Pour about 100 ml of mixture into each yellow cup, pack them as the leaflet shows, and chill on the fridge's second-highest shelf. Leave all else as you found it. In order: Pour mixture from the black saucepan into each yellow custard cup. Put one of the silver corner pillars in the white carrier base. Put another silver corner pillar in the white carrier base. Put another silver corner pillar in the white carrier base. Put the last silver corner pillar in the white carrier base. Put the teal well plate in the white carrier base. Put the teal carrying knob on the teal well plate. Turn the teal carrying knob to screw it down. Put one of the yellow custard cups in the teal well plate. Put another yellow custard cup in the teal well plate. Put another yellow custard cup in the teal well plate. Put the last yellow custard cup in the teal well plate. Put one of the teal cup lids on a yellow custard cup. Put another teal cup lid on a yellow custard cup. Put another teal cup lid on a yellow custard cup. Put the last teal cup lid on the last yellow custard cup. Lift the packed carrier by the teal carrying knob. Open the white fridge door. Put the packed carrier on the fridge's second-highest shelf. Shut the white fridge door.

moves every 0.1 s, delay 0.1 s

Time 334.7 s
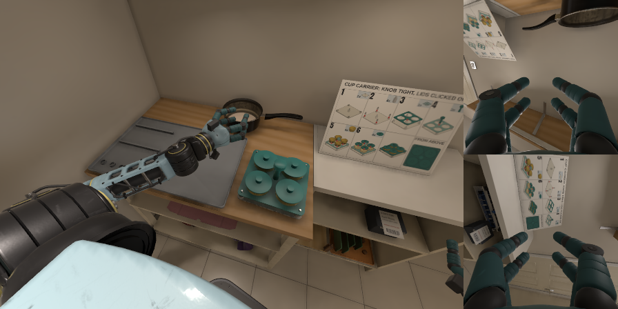C548 R623601280538517591507401516037t519473631i519527631m481527631r481473631e587587155 L506586364566500575425500566034t519525631i519475631m481475631r481525631e402592288 E532549

R448518526502493499500
R447516525502494500500
R445513525501495500500
R443511525501495500500e478529521
R439508525e474529523
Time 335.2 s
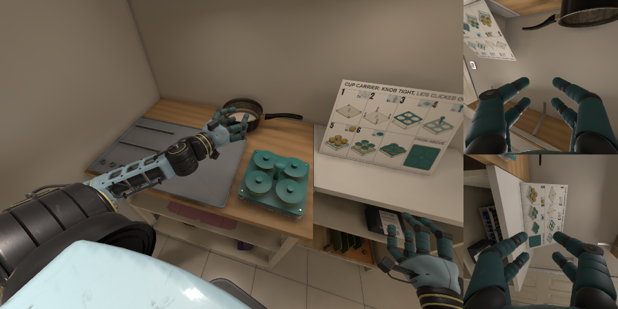C548 R604608290531514594505401514037t519473631i519527631m481527631r481473631e579599162 L506586364566500575425500566034t519525631i519475631m481475631r481525631e402592288 E532549

R437507525e468528524
R437504524
R439502523
R441501522
R442501522
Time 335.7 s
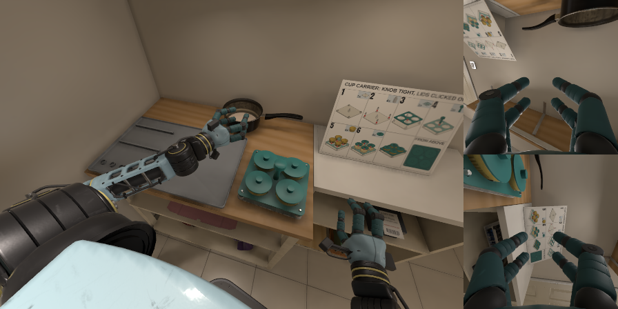C548 R578610300529514595504401513037t519473631i519527631m481527631r481473631e564612172 L506586364566500575425500566034t519525631i519475631m481475631r481525631e402592287 E532549

R442501522
R442501522e455506524
R442502521
R444501521
R449501519
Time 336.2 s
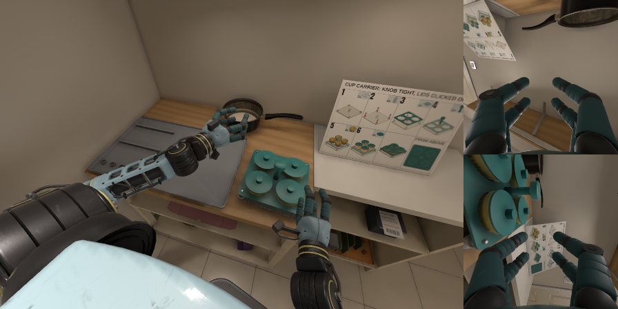C548 R551611311529514595504401513037t519473631i519527631m481527631r481473631e539616184 L506586364566500575425500566034t519525631i519475631m481475631r481525631e403592287 E532549

R456500516e473498518
R467501511e489501515
R478501507e501503511
R488500504
hold
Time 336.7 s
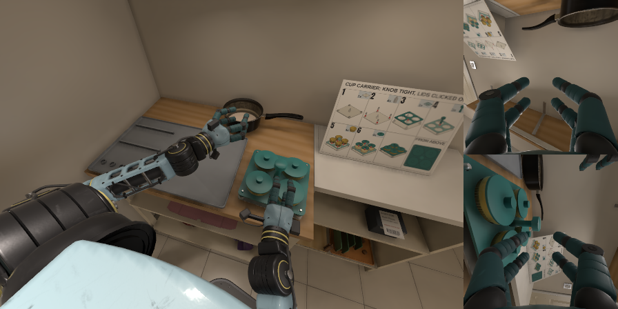C548 R535611317529514595504401513037t519473631i519527631m481527631r481473631e533615190 L506586364566500575425500566034t519525631i519475631m481475631r481525631e403592287 E532549

hold
hold
hold
hold
hold
